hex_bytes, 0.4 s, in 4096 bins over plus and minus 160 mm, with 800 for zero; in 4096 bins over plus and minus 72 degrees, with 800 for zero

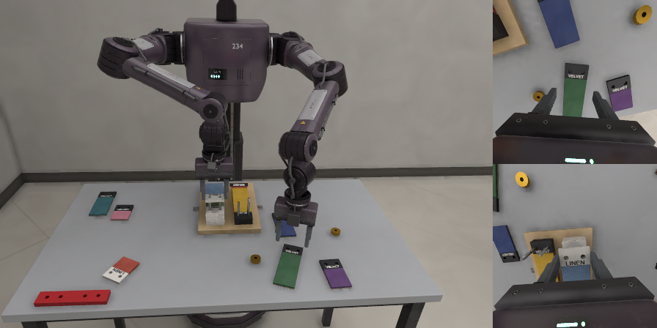R -81 592 910, 0 100 0, -100 0 -9, 57. L 148 640 767, 0 100 0, 96 0 -28, 70. Base. Camera 1553, 1 47 88, 100 -3 0

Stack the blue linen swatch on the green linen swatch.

7FC80089D8008008009208008008008008008005CE800800800
